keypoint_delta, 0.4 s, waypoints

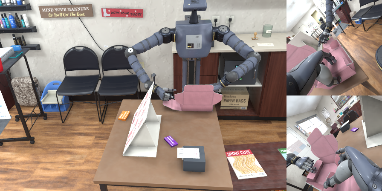R 168 931 1627, 98 18 -7, -8 1 -100, 72, tips 15 -12 123, 15 106 124, 6 43 74, -10 40 67, -21 38 60. L 409 963 1608, -19 98 2, 97 19 -14, 50, tips 15 -14 125, 24 -80 125, 6 -79 125, -10 -41 66, -21 -39 60. Base. Camera 1828, -3 49 87, 100 6 0

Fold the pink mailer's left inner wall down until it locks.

R543527486508461490497485484t501500500i500500501m500500500r500500500l500501500 L500501499497499503505501502t500500500i500500501m500502500r500499499l500500500 B500500500
